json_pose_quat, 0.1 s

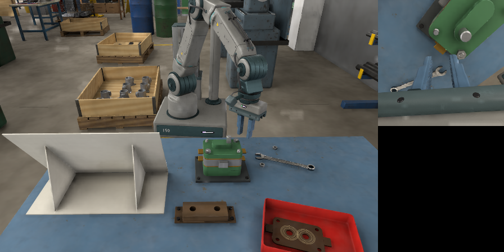R 463 265 163, 0 0 -100, -61 -80 0, 26. Base. Camera 1234 164 635, -86 -10 -51, -11 99 -1
{"arm": {"position": [0.463, 0.265, 0.163], "rotation": [0.002, 0.948, -0.319, 0.001], "gripper": 0.026}, "base": [0.000, 0.000, 0.000]}

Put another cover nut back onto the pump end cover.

{"arm": {"position": [0.447, 0.311, 0.136], "rotation": [0.001, 0.993, -0.115, 0.001]}}
